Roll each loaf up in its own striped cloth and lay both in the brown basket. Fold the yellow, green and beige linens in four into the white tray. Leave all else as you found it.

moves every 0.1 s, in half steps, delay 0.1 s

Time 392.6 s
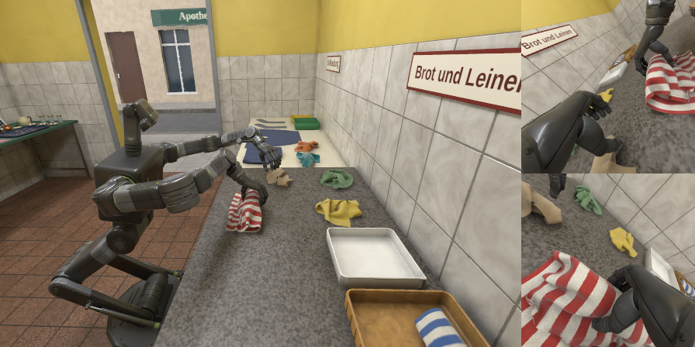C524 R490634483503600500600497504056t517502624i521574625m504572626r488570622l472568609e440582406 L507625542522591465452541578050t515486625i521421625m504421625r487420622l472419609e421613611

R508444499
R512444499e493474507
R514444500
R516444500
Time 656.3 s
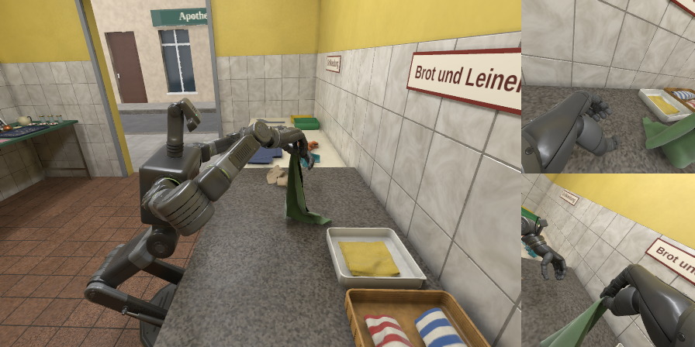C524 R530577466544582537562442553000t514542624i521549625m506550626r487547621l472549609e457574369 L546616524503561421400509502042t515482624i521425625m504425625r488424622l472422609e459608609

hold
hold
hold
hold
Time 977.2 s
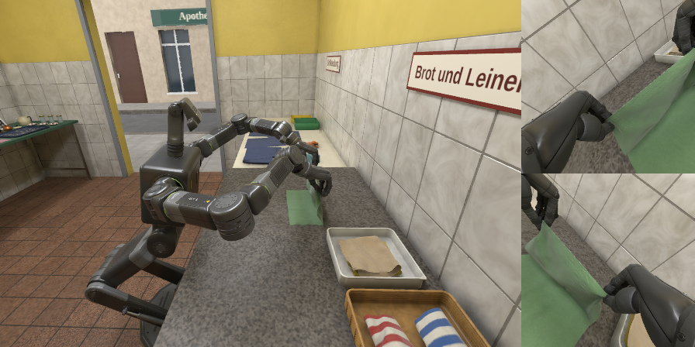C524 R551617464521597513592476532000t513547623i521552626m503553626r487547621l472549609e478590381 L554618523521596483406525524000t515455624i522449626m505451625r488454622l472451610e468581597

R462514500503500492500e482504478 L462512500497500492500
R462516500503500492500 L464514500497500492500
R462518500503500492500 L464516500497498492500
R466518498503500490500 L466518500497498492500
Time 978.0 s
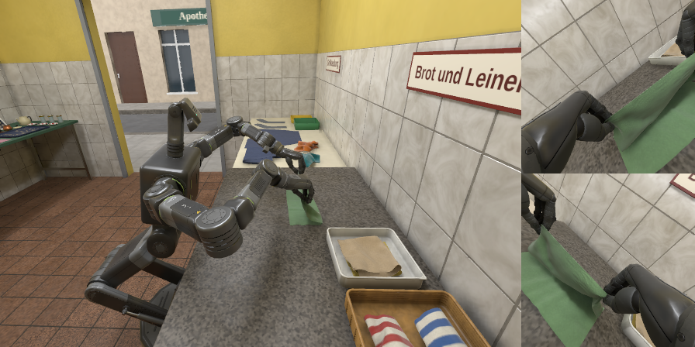C524 R537625464533593517588463530000t513547623i521552626m503553626r487547621l472549609e472596373 L540626523533592480410537522000t515455624i522449626m505451625r488454622l472451610e461587606

R472528499503502492500 L472528499499498492500
R474530499503500492500 L474528499499498492500
R476532499503500494500 L476528499497500494500
R478530500503500494500 L480528500497500494500
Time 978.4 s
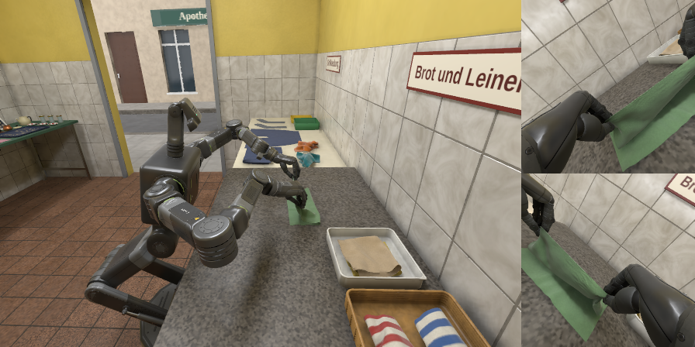C524 R532631464538590519586458529000t513547623i521552626m503553626r487547621l472549609e470601371 L535632523538590479412542521000t515455624i522449626m505451625r488454622l472451610e459593609

R482528500501500494500 L482528500499500494500
R484526500500500496500 L486526500498500496500
R488522501502500496500 L490520501498500496500
R492516499 L492514501e498506502
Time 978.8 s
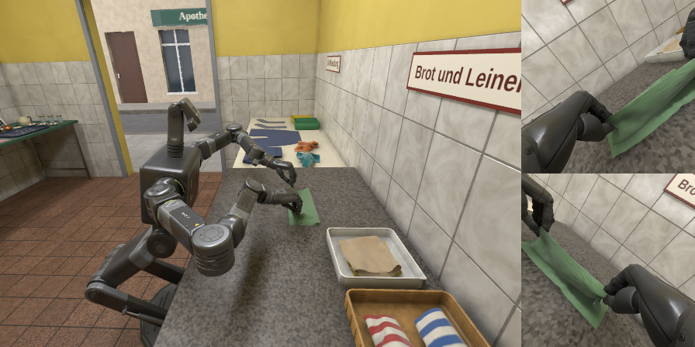C524 R528637464541589520584455529000t513547623i521552626m503553626r487547621l472549609e469605369 L532638523541588478413546520000t515456624i522449626m505452625r488454622l472451610e458598610

R496506500 L494506499
hold
hold
hold
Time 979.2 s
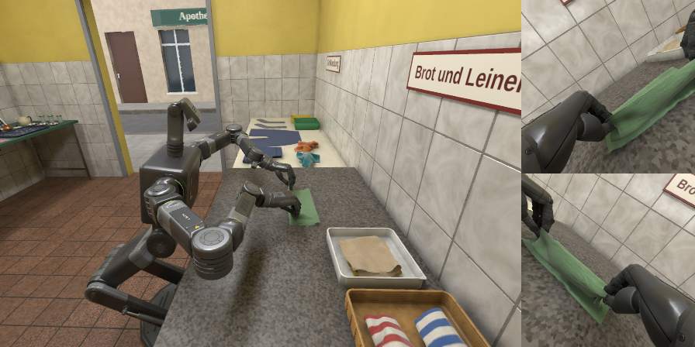C524 R528639464542589521584454528000t513547623i521552626m503553626r487547621l472549609e468606369 L532639523542588478414546520000t515456624i522449626m505452625r488454622l472451610e458598610

hold
R502488500 L502488500
R504478498498502502500 L506478499502500502500
R510466499 L510468499502500504500
R514460500498500504500 L516462500502500504500
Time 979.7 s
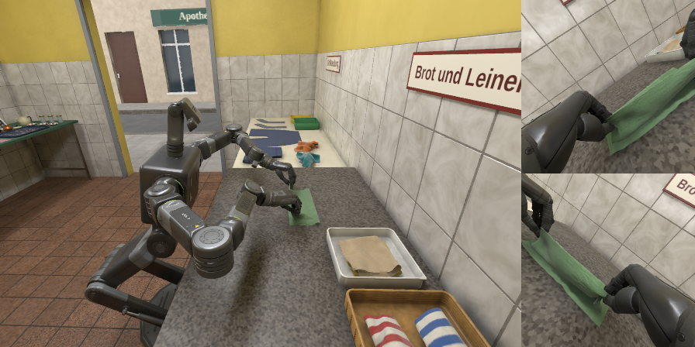C524 R528636464541589519585455528000t513547623i521552626m503553626r487547621l472549609e469603370 L533637522541589478413545520000t515456624i522449626m505452625r488454622l472451610e458596609

R518458500e505468507 L518460500502500504500
R520460500500500504500 L520462500502500504500
R520464500497500506500 L520462500502502504500
R522464500497500506500 L522464500502502504500e505468489
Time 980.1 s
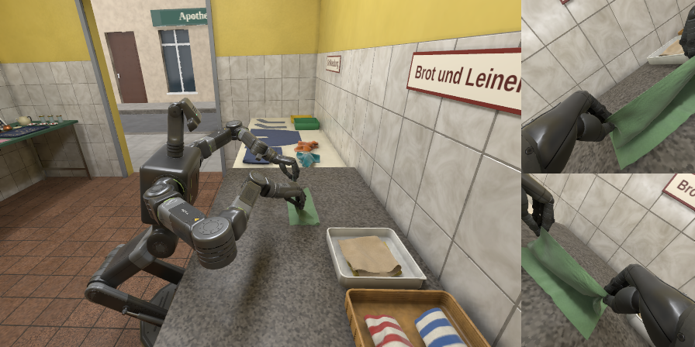C524 R533628464538591519586458528000t513547623i521552626m503553626r487547621l472549609e471597372 L537629522538590479412542521000t515455624i522449626m505451625r488454622l472451610e460590607

R522464500497500506500 L524466501501500506500
R524466501497500506500 L524468499503500508500
R528468499497500508500 L528470501503500508500
R530470501497500510500 L530470501503502508500
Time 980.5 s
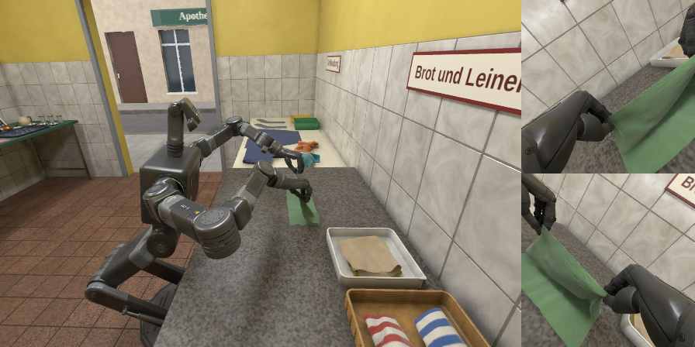C524 R538621464534593516588463530000t513547623i521552626m503553626r487547621l472549609e473592375 L542623523532593481409536522000t515455624i522449626m505451625r488454622l472451610e462584604

R532470502497500510500 L532470502503502508500
R532470502497500510500 L534470500503500510500
R534472500497500510500 L534472500503500510500
R536476502497498508500 L534476500503502508500
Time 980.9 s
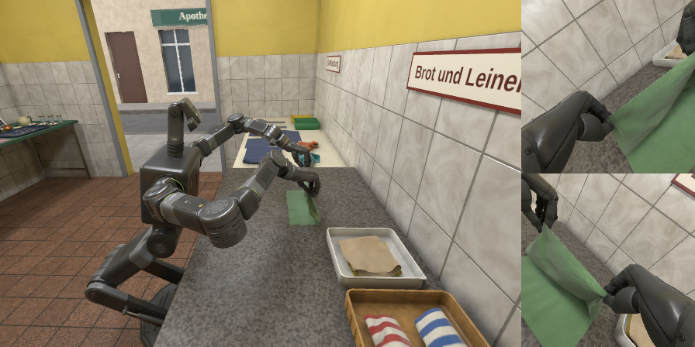C524 R545616464526596514591471531000t513547623i521552626m503553626r487547621l472549609e476588380 L550617523525595482407529523000t515455624i522449626m505451625r488454622l472451610e466580599

R536480502497498508500 L536478500503502508500
R536482502497500510500 L536480500503500510500
R538484500497500510500 L538482500503500510500e524488464
R540484500497500508500 L540486502503500508500
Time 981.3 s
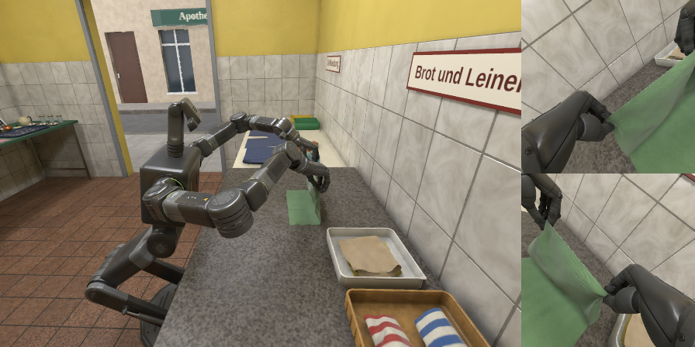C524 R553612465519597512592478532000t513547623i521552626m503553626r487547621l472549609e480586386 L557613523517597484405521525000t515455624i522449626m505451625r488454622l472451610e471578592

R540488500495500508500 L540488500503502506500
R538492502495500508500 L538494500503502508500
R536498502497500508500 L536498500503500508500
R532502502497500506500 L532502502501500506500
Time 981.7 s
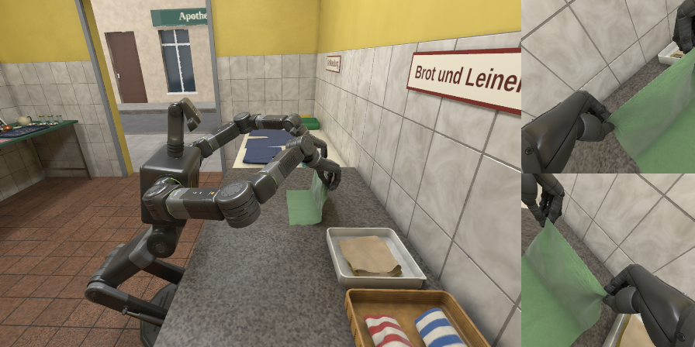C524 R562610465513599509593485533000t513547623i521552626m503553626r487547621l472549609e485585393 L566612523511598486405514526000t514455623i522449626m505451626r488454622l472451610e477578584

R524502501497500506500 L524502501502500504500
R516500500 L516502500m500511494
hold
R500498500 L500498500500500500500
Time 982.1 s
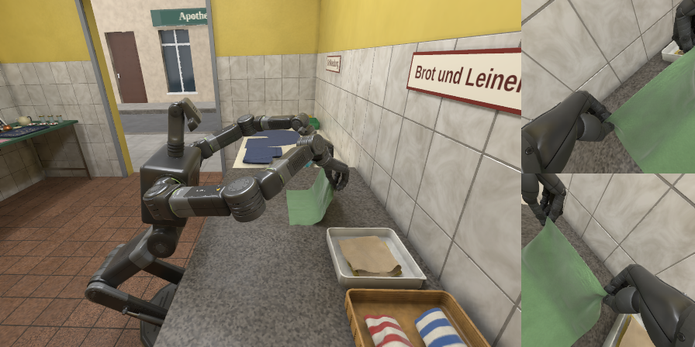C524 R567611465509599508594489533000t513547623i521552626m503553626r487547621l472549609e487585397 L571613523508599487404511526000t514455623i522449626m504451625r488454622l472451610e479579580

hold
hold
hold
hold
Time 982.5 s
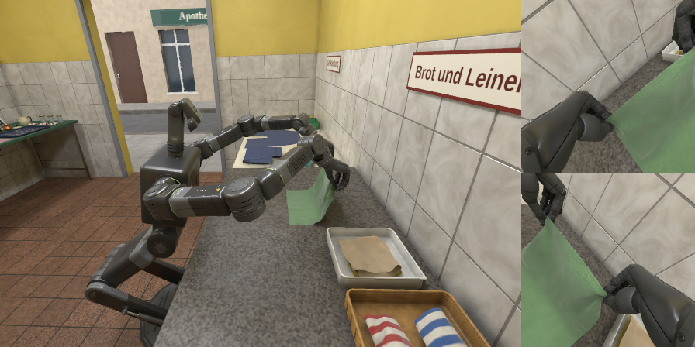C524 R567611465509599508594489533000t513547623i521552626m503553626r487547621l472549609e487585397 L571613523508599487404511527000t514455623i522449626m503452625r488454622l472451610e479579580

hold
hold
R490502499 L492500499
R484508500502500498500 L484504500500500498500
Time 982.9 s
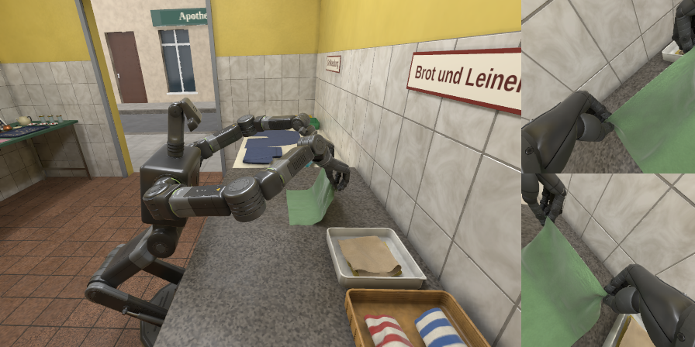C524 R567612465509599508594489533000t513547623i521552626m503553626r487547621l472549609e486585397 L571613523508599487404511526000t514455623i522449626m503452625r488454622l472451610e479579580

R478514500502500496500 L478508502499500494500
R472516499503500494500 L474512501499500494500e487500525
R470518501503500494500 L474514499499500494500e486496521
R472520499502500496500 L472516499499498494500
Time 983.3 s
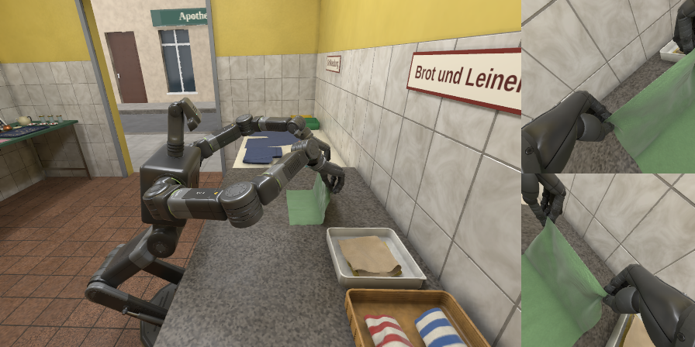C524 R562615465513599510593484533000t513547623i521552626m503553626r487547621l472549609e484587391 L567615523512598486405515526000t514455623i522449626m503452625r488454622l472451610e476579586

R472522497502500496500 L474518499499498494500
R472518499503500494500e486508476 L474516501497500494500
R472520499501500494500e486504478 L472518499497500494500
R472520499503500492500 L472522501499500494500
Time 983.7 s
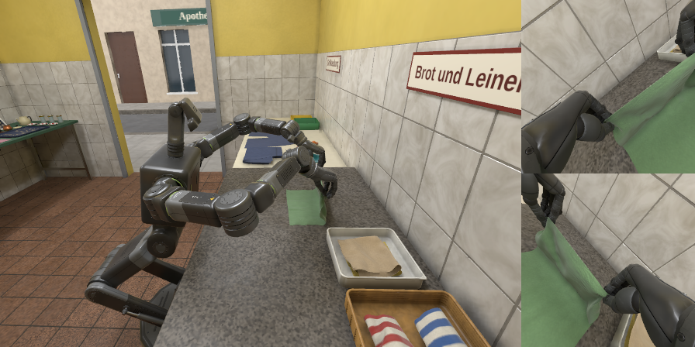C524 R556620465517598512592480533000t513547623i521552626m503553626r487547621l472549609e481589386 L561620523517597484405520525000t514455623i522449626m503452625r488454622l472451610e472580591

R474522499503500492500 L474522501499500492500
R474522499503500494500 L474522499497500492500
R474522499503500494500 L474522499497498494500
R474522499503502492500 L472524499499498494500
